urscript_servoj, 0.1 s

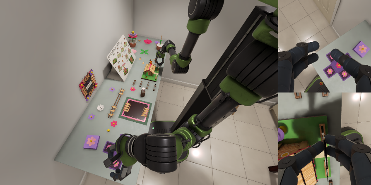R joints 89 -5 95 35 -80 104, 140 -578 93, -7 3 -100, -96 27 8, 0, tips 0 -8 144, 12 7 146, -12 7 146. L joints 33 5 136 40 -104 104, 482 398 421, 43 30 -85, 57 -82 0, 20, tips 0 19 145, 12 -18 147, -12 -18 147. Torso joints 816. Base. Camera 418 459 935, -5 -61 -79, -100 2 5
servoj([1.5499, -0.0919, 1.6547, 0.6033, -1.4025, 1.8132]) # right
rq_move(255) # right
set_thumb([0.000, -0.008, 0.144]) # right
set_index([0.012, 0.007, 0.146]) # right
set_middle([-0.012, 0.007, 0.146]) # right
servoj([0.5683, 0.0854, 2.3808, 0.7010, -1.8158, 1.8135]) # left
rq_move(215) # left
set_thumb([0.000, 0.019, 0.145]) # left
set_index([0.012, -0.018, 0.147]) # left
set_middle([-0.012, -0.018, 0.147]) # left
set_torso([0.816])
set_base([0.000, 0.000, 0.0000])

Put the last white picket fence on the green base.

servoj([1.5497, -0.0785, 1.5424, 0.6155, -1.3189, 1.7537]) # right
rq_move(254) # right
set_thumb([0.000, 0.016, 0.130]) # right
set_index([0.012, -0.013, 0.135]) # right
set_middle([-0.012, -0.015, 0.134]) # right
set_thumb([0.000, 0.019, 0.146]) # left
